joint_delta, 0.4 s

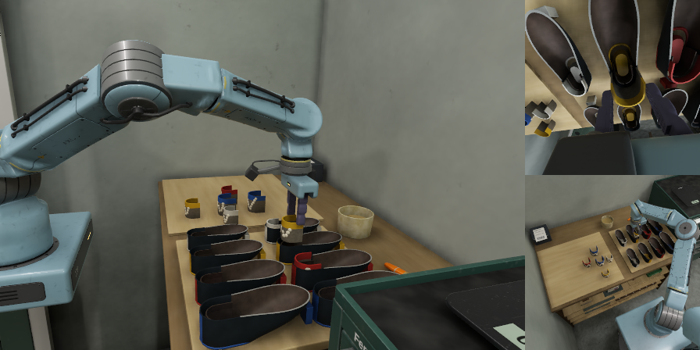R joints 44 59 62 80 -78 87 -4, 642 -140 124, -1 -1 -100, 0 -100 1, 43. Torso joints 467. Camera 357 -820 416, 29 92 -28, 96 -29 3

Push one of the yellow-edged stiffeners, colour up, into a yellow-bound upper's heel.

R510513508521483488522495
